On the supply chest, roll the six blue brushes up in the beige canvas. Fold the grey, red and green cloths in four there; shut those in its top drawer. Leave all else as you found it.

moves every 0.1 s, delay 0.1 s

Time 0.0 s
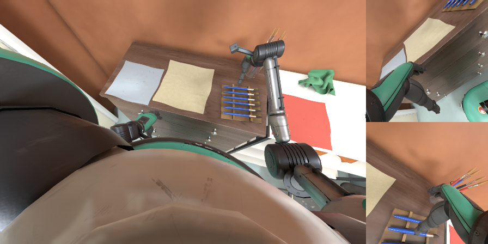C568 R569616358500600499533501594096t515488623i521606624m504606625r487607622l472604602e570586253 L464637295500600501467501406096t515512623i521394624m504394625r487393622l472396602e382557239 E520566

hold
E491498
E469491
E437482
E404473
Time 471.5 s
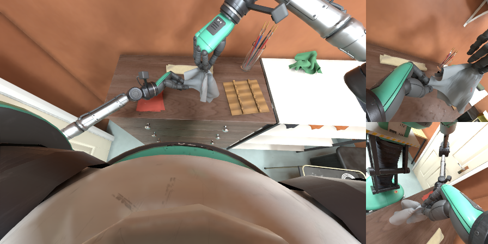C568 R519578327500600500414500448000t514537624i521550625m503548625r488547622l473549609e596542286 L500608337593536493492500400000t515463626i522451625m504452626r488453622l472451609e397579255 E506566

R504505499500510500500 L488486501500500511500
R503505500500510500500 L490485501500500511500
R503505500500510501500 L492484501501500511500
R502505500499509500500 L493483501502500511500
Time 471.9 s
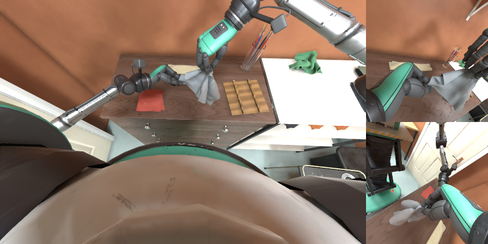C568 R520580327501600500407500462000t515537624i521550625m503548625r488547622l473549609e600542283 L495602337586551493492500400000t515463626i522451625m504452626r488453622l472451609e393575255 E506566

R502506501498508500500 L495482501502501511500
R502506501498508500500 L495481501503501511500
R502505501497508500500 L495480500503500511500
R502505501497508499500 L496479500502500511500
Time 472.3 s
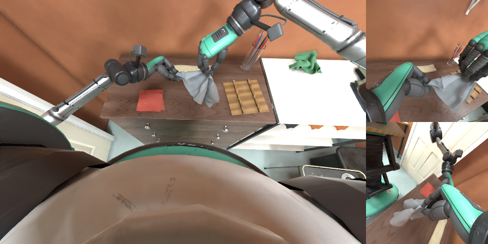C568 R521583328500600498403500475000t515537625i521550625m503548625r488547622l473549609e602543280 L492595338576565495492502400000t515463626i522451625m504452626r488453622l472451609e391573257 E506566

R501506501498508499500 L497478500502501511500
R501506501498508500500 L498478500502501511500
R501505500498507500500 L499478499502500511500
R501504500498506500500 L500479499502500509500
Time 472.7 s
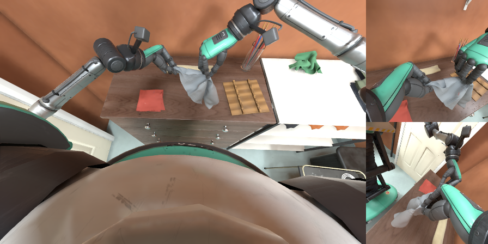C568 R522586328501600493401500487000t515537625i521550625m503548625r488547622l473549609e604544279 L490586338564577497491503400000t515463626i522451625m504452626r488453622l472451609e391570262 E506566

R501504501498506499500 L500481499502501508500
R501503501498505499500 L500485500502501507500
R500502501499503500500 L500489500501500505500
Rm501496498 L500494500
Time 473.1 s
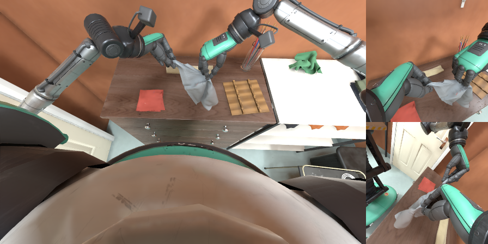C568 R522587328501600490400500495000t515537625i521550625m503548626r488547622l473549609e604545278 L489578338554584499490505401000t515463626i522451625m504452626r488453622l472451609e393568269 E506566

R500500500500501500500
R500500499
hold
hold
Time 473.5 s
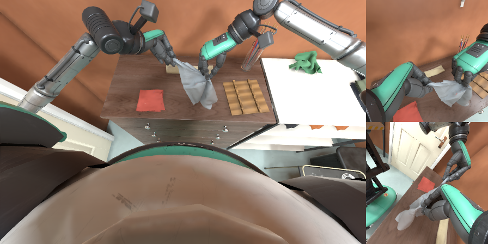C568 R522588328500600490400500497000t515537625i521550625m504548626r488547622l473549609e604545278 L489577337552585499491505401000t515463626i522451625m504452626r488453622l472451609e394568270 E506566

R502499500500502500500
R504499499500504500500t501507498i500497499m500501500r499505501l498504501
R504498499500506500500t501495499i500511501m500513500r499517502l496514502
R504498499500505500500t500483500i500522501m500523500r498526500l499524501
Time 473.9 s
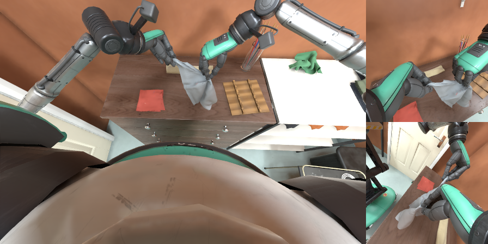C568 R522587328500600490400500500000t515537625i521550626m504549626r487548622l472550610e605545277 L489577337552585499491505401000t514463626i522451625m504452626r488453622l472451609e394568270 E506566

R502499500500503500500t500480500i499525499m500525500r500519499l501524499
R500499500i500517499m500514499r502509498l503515498
Rm500506499r502507499l502507498e501496500
Ri500502500
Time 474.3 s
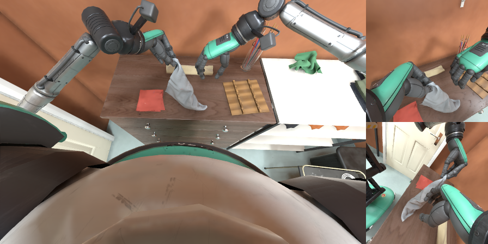C568 R523587328499600490400500505040t515519624i521574625m504575626r487571622l472576610e607544276 L489577338552585500491505401000t514463626i522451625m504452626r488453622l472451609e394568270 E506566

Rr500504500
hold
hold
hold
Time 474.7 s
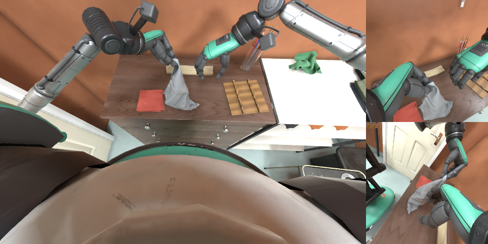C568 R523587328500600490400500505044t515517624i521576625m504576625r488577621l473578609e607544276 L489577338552585499491505401000t514463626i522451625m504452626r488453622l472451609e394568270 E506566

hold
R503499500499503501500 L501497500500500501500
R506497500499505502500 L502495500
R508496500499506503500 L503494499501500502500
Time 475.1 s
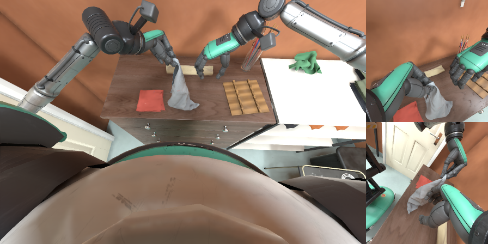C568 R524587328499599490400500507044t515517624i521576625m504576625r488577621l473578609e607544275 L489576338552585499491505401000t514463626i522451625m504452626r488453622l472451609e394568270 E506566

R508496499499507503500 L503493499
R509497499499509503500 L503492499501500502500
R510497499499510504500 L503492499501500502500
R512496500499511505500 L503491499501500503500
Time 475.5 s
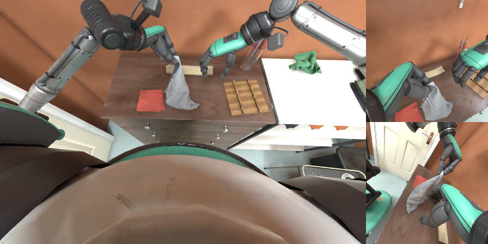C568 R527585328493599489402495518044t515517624i521576625m504576625r488577621l473578609e611543271 L491574337550587501491506401000t514463626i522451625m504452626r488453622l472451609e396568273 E506566

R513496500499512505500 L504490500502500503500
R512497499499513505500 L504490500502500503500
R511497499498513505500 L504490499501500503500
R511497499498513505500 L503491499501500503500
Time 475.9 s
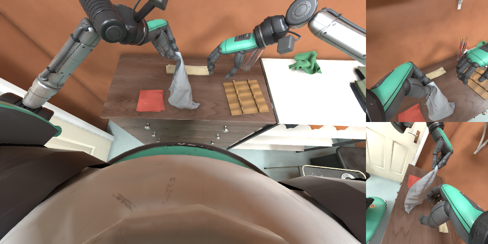C568 R532584328484598489407489535044t515517624i521576625m504576625r488577621l473578609e617543263 L492570337546589503490508401000t514463626i522451625m504452626r488453622l472451609e398567277 E506566

R510498499499513506500 L503492500502500503500
R509499499499513506500 L503493499502500503500
R508499499498512506500 L503494499501500503500
R506500499497511506500 L503495500501500503500
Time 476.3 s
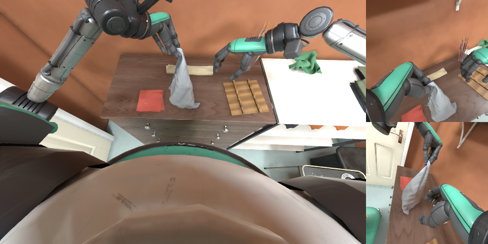C568 R536583328474596491417482553044t515517624i521576625m504576625r488577621l473578609e621541255 L493566337542591505490510401000t514463626i522451625m504452626r488453622l472451609e401566281 E506566

R506501500497511507500 L502497500
R505501500496510508500 L502497500500500501500
R505502500496510509500 L502497499500500501500
R505503499496510509500 L502497499500500501500
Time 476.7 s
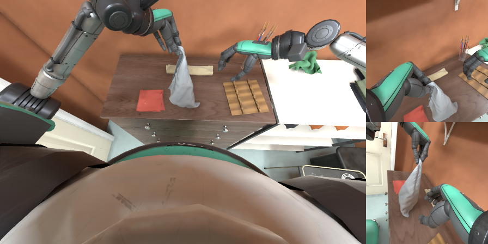C568 R538583328461592491431477569044t515517624i521576625m504576625r488577621l473578609e624540247 L494565337539592505490510401000t514463626i522451625m504452626r488453622l472451609e403566284 E506566

R505503499495510509500 L502497500500500501500
R505504499495509510500 L502497500500500501500
R505505499496509510500 L502497500500500501500
R504505500496510509500 L502497500500500501500
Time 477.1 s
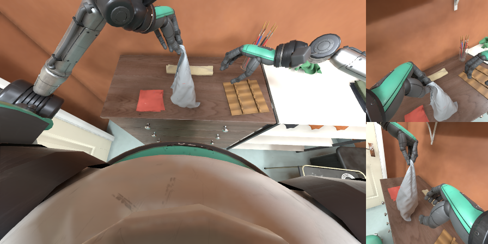C568 R540584327448585492444474578044t515517624i521576625m504576625r488577621l473578609e625540244 L495564337538592505490510401000t514463626i522451625m504452626r488453622l472451609e404565285 E506566

R504506499495510509500 L501497500
R504507499495509509500 L501497499500500501500
R504508499496509509500 L501497499
R504508499496510509500 L502498500501500501500
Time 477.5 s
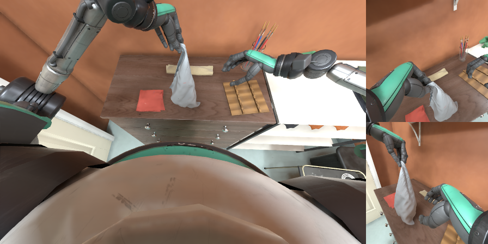C568 R541587327436577494460473587044t515517624i521576625m504576625r488577621l473578609e626540240 L496563337536593505490510401000t514463626i522451625m504452626r488453622l472451609e406565286 E506566

R503509499495510509500 L502498500
R503510499495509509500 L502498500500500501500
R503510498496509510500 L501498500
R503511498496510509500 L501498500500500501500
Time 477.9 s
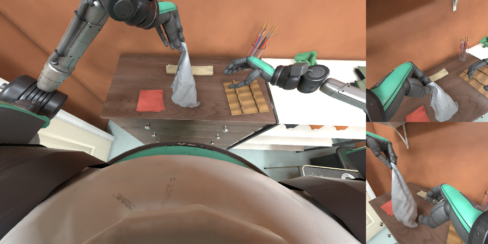C568 R542590327426567499477475594044t515517624i521576625m504576625r488577621l473578609e626541236 L496562337535593506490510401000t514463626i522451625m504452626r488453622l472451609e407564288 E506566

R502512498495510509500 L501498499
R502512499495509509500 L501498499500500501500
R502513499496509509500 L501498499500500502500
R501513498496510509500e494523484 L501499500
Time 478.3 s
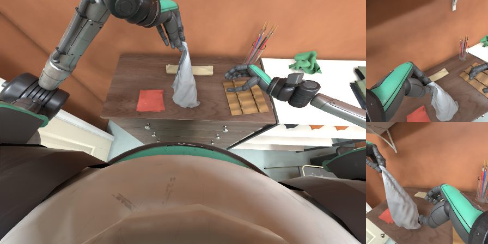C568 R543595327417556506494480598044t515517624i521576625m504576625r488577621l473578609e625545233 L497561337534594506489510401000t514463626i522451625m504452626r488453622l472451609e408564289 E506566

R501514498495510509500e492526483 L501499500
R501514498495509509500 L501499500500500501500
R501514498496508509500 L501498500
R501513498497508508500
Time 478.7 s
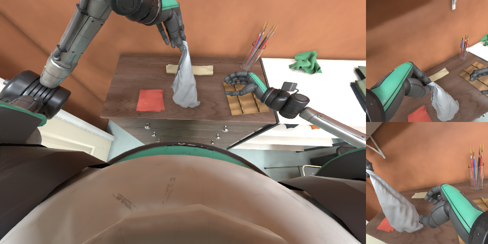C568 R543600326412545515510487599044t515517624i521576625m504576625r488577621l473578609e622555226 L497560337532594506489510401000t514463626i522451625m504452626r488453622l472451609e409563290 E506566

R501513498497508507500 L500500499500499501500
R500511499497507506500 L500500499
R499510499497506506500e488517488
R500509499497505506500e488516489
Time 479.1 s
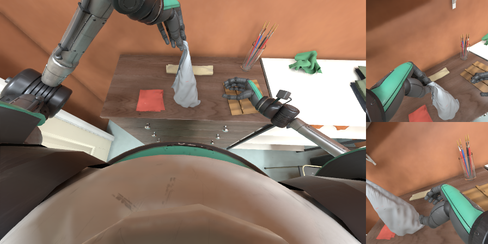C568 R544605326410536524523493597044t515517624i521576625m504576625r488577621l473578609e617563220 L497560337531595506490510401000t514463626i522451625m504452626r488453622l472451609e410563291 E506566

R500509498497505505500e489513490 L500499500
R499507499498504503500 L500499500501500501500
R499505499499503503500
R500503500
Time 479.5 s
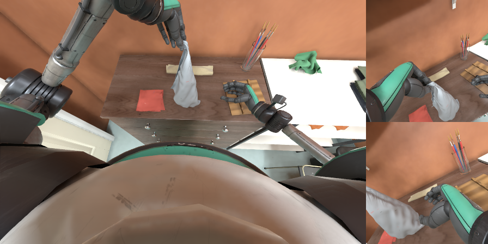C568 R544609326409531529531499595044t515517624i521576625m504576625r488577621l473578609e612570216 L497560337530595507490510401000t514463626i522451625m504452626r488453622l472451609e410563291 E506566

hold
R500500500
hold
hold
R498498499500501500500 L501499501499498500500
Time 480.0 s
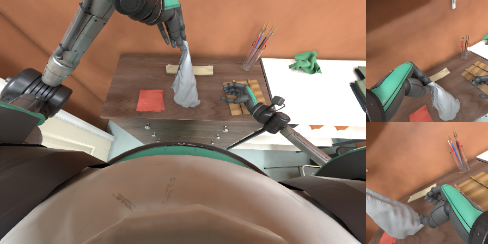C568 R544610326409529530531500595044t515517624i521576625m504576625r488577621l473578609e612571215 L497560337530595507490510401000t514463626i522451625m504452626r488453622l472451609e410563291 E506566

R497497498500503499500 L501498502499496500500
R497497498499503499500 L501497503500495500500
R496496497499503499500 L501497504500494501500
R495496497499504499500 L501496504499493501500
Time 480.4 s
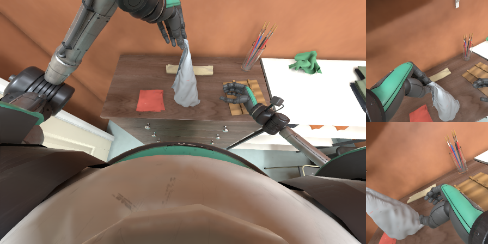C568 R543609325411531533535501594044t515517624i521576625m504576625r488577621l473578609e612570214 L498559338530595508496510401000t514463626i522451625m504452626r488453622l472451609e413562293 E506566

R495495497499505499500 L502495504499492501500
R494495496499505498500e504495500 L502495505499491501500
R494495496500505498500e505494502 L502495506499491500500
R493494497500506498500e504496503 L502496506499491500500
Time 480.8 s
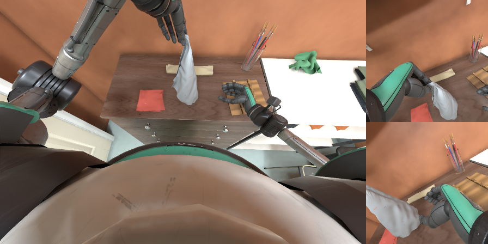C568 R541607324414533538541501591044t515517624i521576625m504576625r488577621l473578609e613569214 L498558340528596510507508401000t515463626i522451625m504452626r488453622l472451609e417561296 E506566

R493494497499506498500e503497502 L502495506499490501500
R494495496499506498500e501498502 L502495505499489501500
R494495496499506499500 L503495505499489501500e510487510
R494495497499506499500 L503496505499490501500e506482511
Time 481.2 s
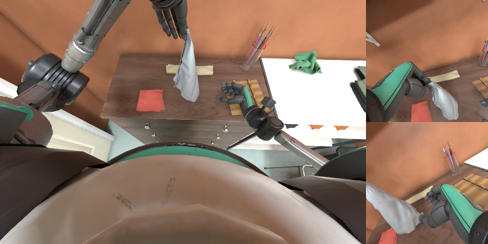C568 R538605323419536546549500587044t515517624i521576625m504576625r488577621l473578609e614567215 L499556342525596512522507403000t515463626i522451625m504452626r488453622l472451609e422559299 E506566

R494496497499506498500 L502496506499490501500e505481510
R494496498499506498500 L502497505499490501500e506480510
R494496498499505498500 L503496505499490501500e505478510
R494496498499505498500 L503498505499490501500e504475509
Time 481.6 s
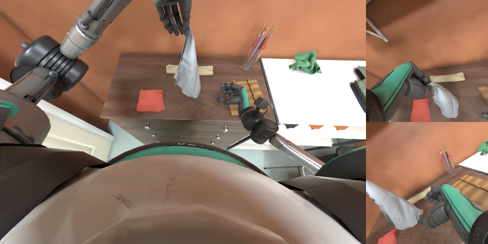C568 R536603322424539552557500582044t515517624i521576625m504576625r488577621l473578609e613569215 L500554345522596514536506407000t515463626i522451625m504452626r488453622l472451609e425551304 E506566

R495496498499506498500 L503497505499490501500e502472508
R495496498499505499500 L503498504499490500500e501471507
R495497498499504499500 L503498504499490500500e504472507
R495497499499504499500 L502498504499490500500e504475505
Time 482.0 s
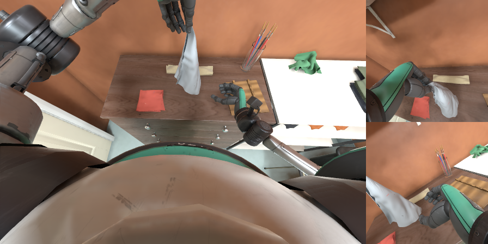C568 R534602321429541558563500577044t515517624i521576625m504576625r488577621l473578609e611572215 L501554347519597516550505414000t515463626i522451625m504452626r488453622l472451609e426540307 E506566

R495497499499504499500 L502498504499490500500e506476504
R495496499499504499500 L503497505499489500500e509476504
R495497499499505499500 L503498504499490500500e509478503
R496497500499505499500 L503498504499490500500e511479502
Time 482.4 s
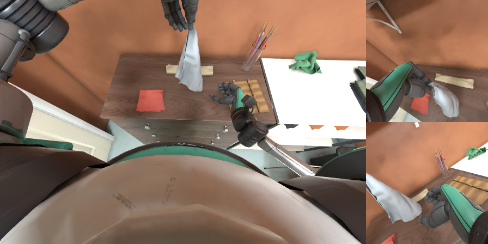C568 R532600321434543561568500573044t515517624i521576625m504576625r488577621l473578609e608575215 L502553349516597518563503423000t515463626i522451625m504452626r488453622l472451609e429529309 E506566

R495497500499504499500 L503498504499490500500e510480501
R495497499499504499500 L503499504499490500500e513482501
R496497499499504499500e487511497 L503498504500490500500e512484500
R496497499499504500500 L504498504500490500500e513484500
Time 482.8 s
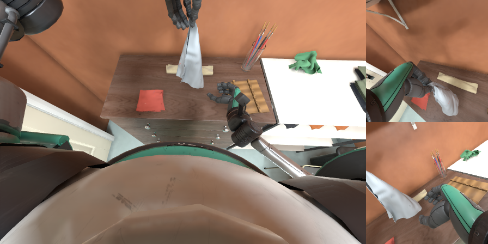C568 R530599321439545565573500568044t515517624i521576625m504576625r488577621l473578609e603580216 L504552351514597519575502433000t515463626i522451625m504452626r488453622l472451609e434520310 E506566

R496498499499504500500 L504498504499490500500e513485500
R496498499499504499500e494505500 L504498504499490500500e514486499
R496498500499505499500e487511501 L503499503499490500500e514487499
R495498500499505499500 L503499503499490500500e513487498
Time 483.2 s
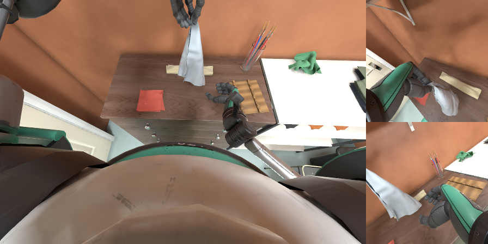C568 R529599321443547568577501564044t515517624i521576625m504576625r488577621l473578609e598584215 L505552353511597520584502446000t515463626i522451625m504452626r488453622l472451609e440514310 E506566

R495498500499504499500 L504499504499490500500e515490498
R496497500499504499500 L504498504500489500500e517490498
R497499499499504499500 L504499503500489500500e515490497
R497498500499504499500 L504498503500490500500e515491497
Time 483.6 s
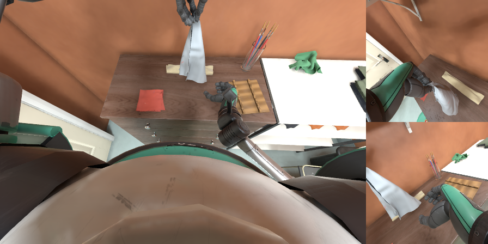C568 R527598321449549571581501558044t515517624i521576625m504576625r488577621l473578609e592588215 L507551354508598520591501460000t515463626i522451625m504452626r488453622l472451609e446509309 E506566

R497499500499504499500 L504500503499491500500e514494497
R497498500499504499500 L503499503499492500500e513494497
R497499500499503499500 L503499503499492500500
R497499500499503500500 L503500502500493500500e511496497
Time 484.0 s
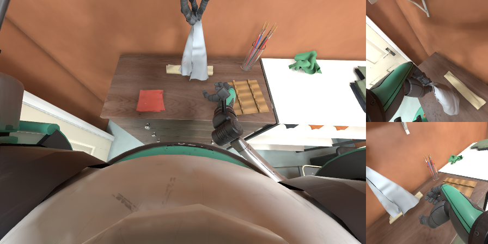C568 R526597321454551573585500553044t515517624i521576625m504576625r488577621l473578609e587591216 L508551356505598520596500473000t515463626i522451625m504452625r488453622l472451609e452506308 E506566

R498499500500503500500 L503500501500494500500
R499499500500502499500 L502499501500495500500e509495497
R499499499499502499500 L502499501499495500500e508497497
R499499500499502500500 L501499501500495500500
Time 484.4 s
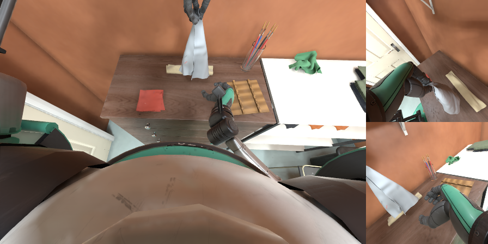C568 R525597321458552574587500550044t515517624i521576625m504576625r488577621l473578609e584592216 L509551357503598520598500482000t515463626i522451625m504452625r488453622l472451609e457504307 E506566

R499499500 L501500501500497500500e504498498
R499500500500501500500 Le503498499
L500500500500499500500
hold
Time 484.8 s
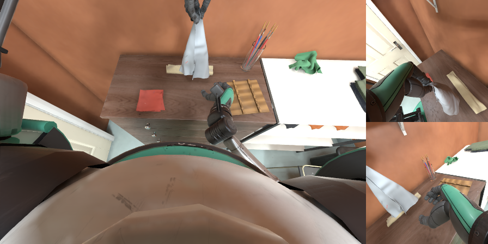C568 R525597321459552575588500548044t515517624i521576625m504576625r488577621l473578609e582593217 L510551357502598519599500487000t515463626i522451625m504452625r488453622l472451609e459504306 E506566

L500499500
hold
hold
R497501502500502500500t500502500i500498500m500499500r500499500l500497500
R494502505501504500500t500505500i500495500m500493500r500493500l500494500
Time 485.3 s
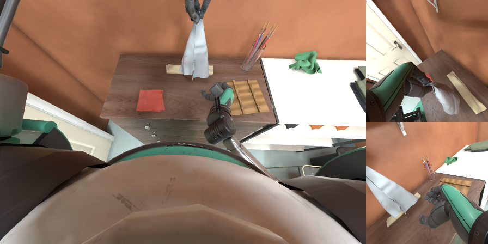C568 R525597321459552575588500548044t515517624i521576625m504576625r488577621l473578609e582593217 L510551357502598519599500488000t515463626i522451625m504452625r488453622l472451609e460504306 E506566

R492503508501506500500i500495500m500490500l500494500
R490504509501508500500t500504500i500495500m500495500l500494500
R489504510501509500500t500504500i500495500m500496500r500496500l500496500
R489504510501509500500i500496500
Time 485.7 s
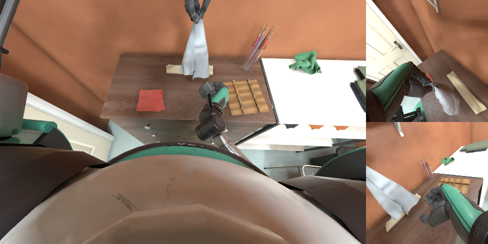C568 R522598324466551579592500540033t515522624i521571625m504568625r488570621l473572609e574597220 L510551357502598520599500488000t515463626i522451625m504452625r488453622l472451609e460504306 E506566

R489504510501508501500t500504500
R489504510501508501500t500501500e482503518
R490504510501508500500t500505499i500496499m500498499e486502524
R489503510501508500500t500501500i500499500m501500500e483501521
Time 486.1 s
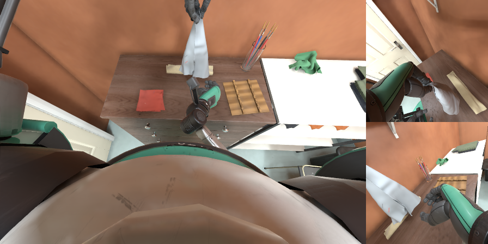C568 R518600329476550583596500527026t515525624i521567625m504566625r488567621l472569609e563599226 L510551357502598520599500488000t515463626i522451625m504452625r488453622l472451609e460504306 E506566

R489503510501508500500t500504500i500498500m500499500
R489503510501509500500t500500501i500502501m500501501
R490504509501508500500
R491504509501507501500i500501500m500501500
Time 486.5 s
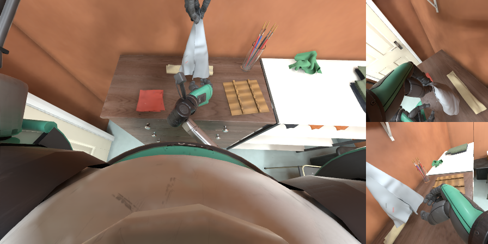C568 R513602334487549586599499515022t515529624i521565625m504566625r488567621l472569609e554599233 L510551357502598520599500488000t515463626i522451625m504452625r488453622l472451609e460504306 E506566

R493503507500506501500e487498513
R494502505500504500500e493498513
Re497499507
hold
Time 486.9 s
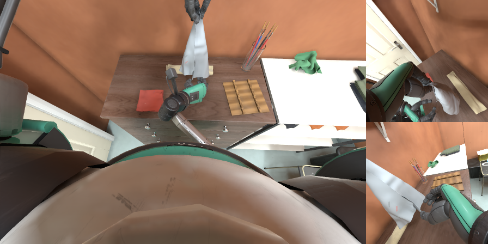C568 R510603337495548588600500506024t515528625i521566625m504567625r488567621l472569609e548598238 L510551357502598519599500488000t515463626i522451625m504452625r488453622l472451609e460504306 E506566

R500499499500500500500
hold
hold
L500500500
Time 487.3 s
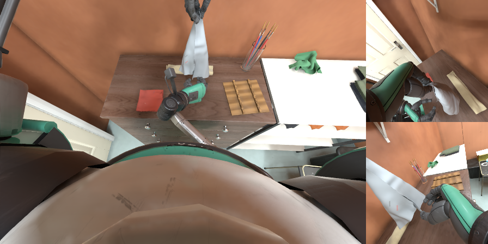C568 R510603337495548588600500505024t515528625i521566625m504567625r488567621l472569609e548598239 L510551357502598520599500488000t515463626i522451625m504452625r488453622l472451609e460504306 E506566

R500500501
R500502504
R500503507
R501504508e501498508
R501505509e503498511
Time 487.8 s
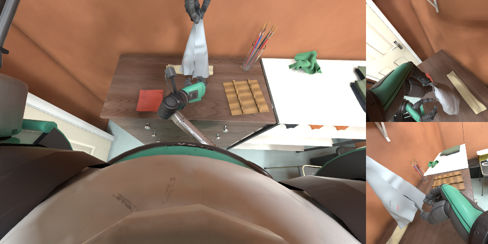C568 R510604339495548588600500505024t515528625i521566625m504567625r488567621l472569609e548598240 L510551357502598520599500488000t515463626i522451625m504452625r488453622l472451609e460504306 E506566

R501505510e503498513
R500505509e503498512
R500503508500501501500e501498509
R501503507
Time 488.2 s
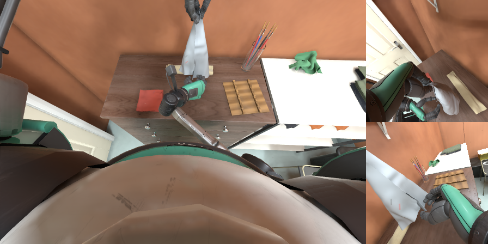C568 R510606343496548588600500505024t515528625i521566625m504567625r488567621l472569609e549597244 L510551357502598519599500488000t515463626i522451625m504452625r488453622l472451609e460504306 E506566

R501501504500500500500
hold
hold
Rt500506500i500495500m500495500r500496500l500495500
hold
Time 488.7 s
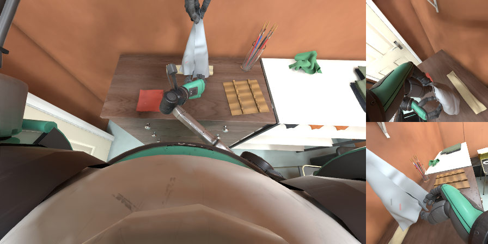C568 R510607345496548588600500505024t515528625i521566625m504567625r488567621l472569609e549597246 L510551357502598520599500488000t515463626i522451625m504452625r488453622l472451609e460504306 E506566

Rt500506500i500495500m500495500r500496500l500495500
Rt500506500i500495500m500495500r500496500l500495500
Rt500505500i500495500m500495500r500496500l500495500
Rt500506500i500494500m500495500r500496500l500495500
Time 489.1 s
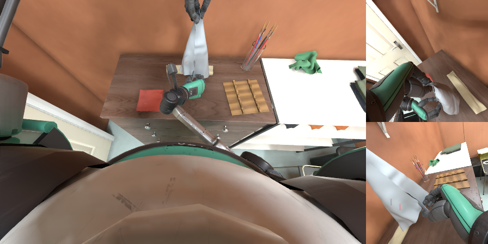C568 R510607344496548588600500505010t515535625i521560626m504560625r488562621l472563609e549597246 L510551357502598519599500488000t515463626i522451625m504452625r488453622l472451609e460504306 E506566

Rt500506500i500494500m500495500r500496500l500495500
Rt500506500i500494500m500495500r500496500l500495500
Rt500506499i500494499m500495500r500495500l500495500
Rt500507499i500492498m500494500r500495500l500495500
